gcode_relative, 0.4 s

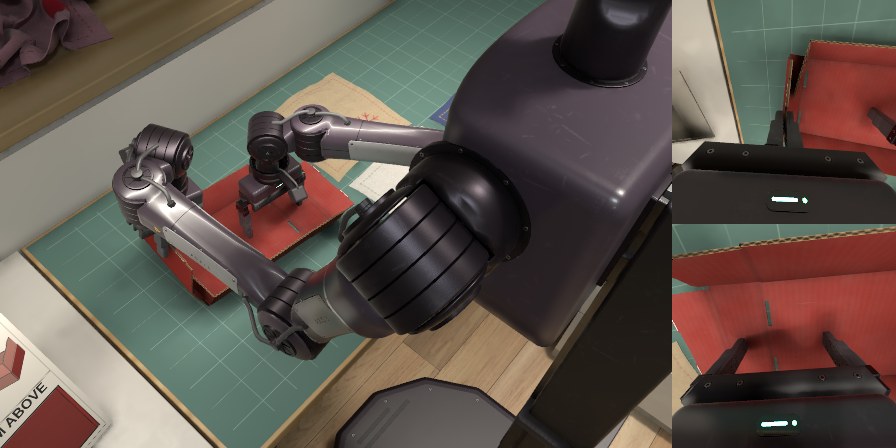R 506 -6 15, 1 0 -100, 11 99 0, 110. L 533 210 101, 2 18 -98, -11 -98 -19, 3. Base. Camera -75 503 979, 39 -47 -79, -75 -67 3

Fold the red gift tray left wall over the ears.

T2 G91 G1 X-2.0 Y-17.2 Z2.9 A2.6 B-0.2 C-0.1 S3.7
